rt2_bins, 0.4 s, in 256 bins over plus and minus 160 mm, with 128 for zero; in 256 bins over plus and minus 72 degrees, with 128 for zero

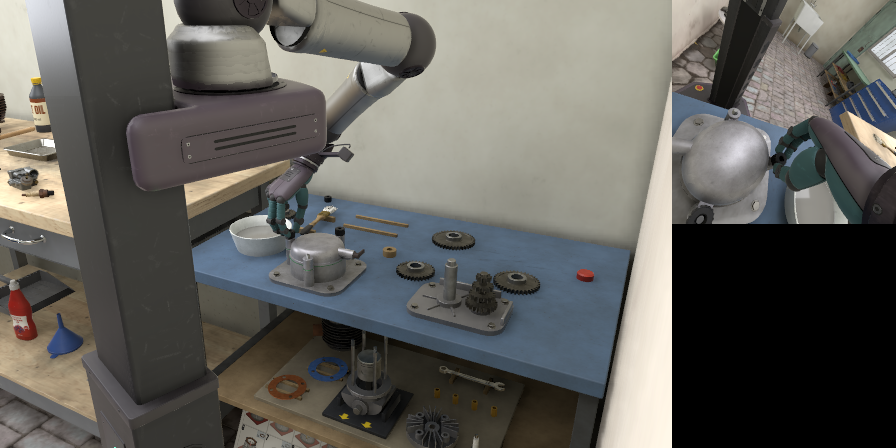R 352 295 89, -1 0 -100, -100 1 1, 13, tips 15 33 124, 24 61 125, 6 61 125, -10 43 56, -22 42 51. Base. Camera -314 -638 572, 60 70 -38, 76 -65 -1

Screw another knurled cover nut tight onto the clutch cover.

0 128 128 128 128 128 145 209 124 102 138 130 141 132 128 140 132 128 128 128 128 128 128 128 128 128
